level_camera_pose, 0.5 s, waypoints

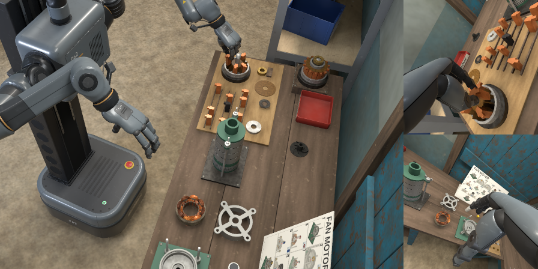R -126 958 699, 0 100 0, 91 0 -41, 96, tips 17 -13 122, 29 106 124, 6 107 125, -18 107 121. L 180 1216 1309, 22 97 10, -71 9 70, 1, tips 16 -33 123, 24 -56 125, 6 -45 63, -14 -43 56. Base. Camera 2143, 4 80 60, 100 -5 0
R468740425500600500591500459096t500500500i500500500m500500500r500500500 L545804577522597510429509570001t500500500i500500500m500500500r500500500 B500500500

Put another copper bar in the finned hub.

L546807577522597510430509571000t502491498i499509497
